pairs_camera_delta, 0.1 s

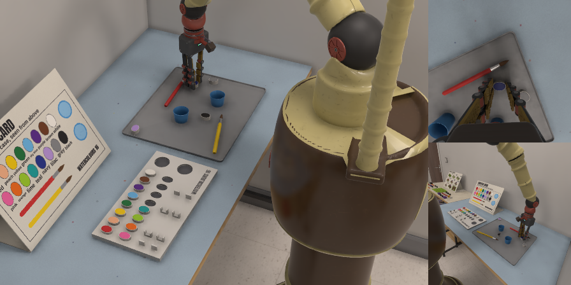R -66 -212 2170, -1 76 65, 70 -46 55, 30. Base. Camera 1284, 1 -76 -65

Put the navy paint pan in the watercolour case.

position x=+0 y=-3 z=-2 grip=-4 | base forward=+0 left=+0 turn_left=+0.0
